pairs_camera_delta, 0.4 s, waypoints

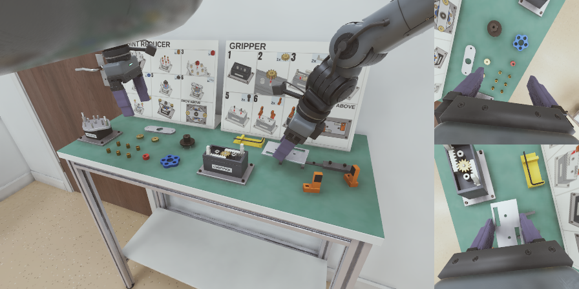R 173 8 627, -27 63 73, 47 -57 67, 55. L -228 -115 681, 18 84 50, -16 53 -83, 94. Base. Camera 415, -5 -85 -52

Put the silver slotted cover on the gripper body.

R: position x=-51 y=-33 z=-11 rotation rx=-6.4 ry=-4.9 rz=-0.3 grip=-10 | L: position x=+0 y=+0 z=+0 rotation rx=+0.0 ry=-0.1 rz=+0.0 | base forward=+0 left=+0 turn_left=+0.0
